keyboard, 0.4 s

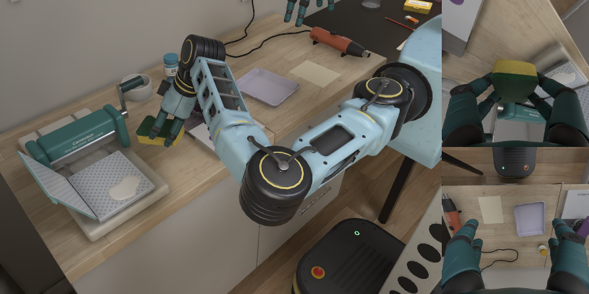R 219 418 946, 0 100 0, -75 0 -66, 112, tips 19 -66 131, 19 66 131, -19 66 131, -19 -66 131. L -145 555 648, -46 89 7, -15 0 -99, 48, tips 19 31 131, 19 -34 131, -19 -34 131, -19 29 132. Camera 668, -2 69 73, 100 3 0

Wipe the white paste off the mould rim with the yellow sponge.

L> a2 s5 q1 x15 middle 0 -1 0
